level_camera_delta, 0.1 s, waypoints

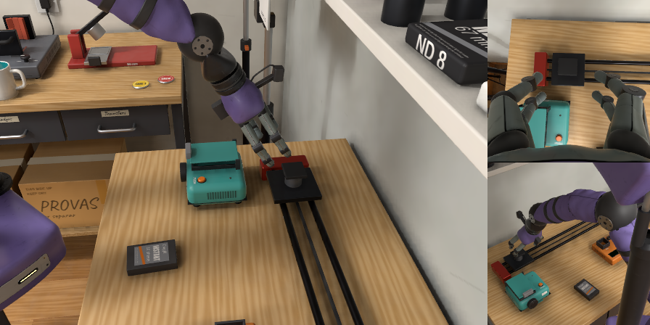R 51 467 715, 49 87 11, 19 2 -98, 79, tips 18 -47 146, 18 48 147, -18 48 147, -18 -47 147. Camera 627, 0 59 81, 100 0 0

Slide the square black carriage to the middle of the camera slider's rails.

R507509508498505503501t500500500i500500500m500500500r500500500
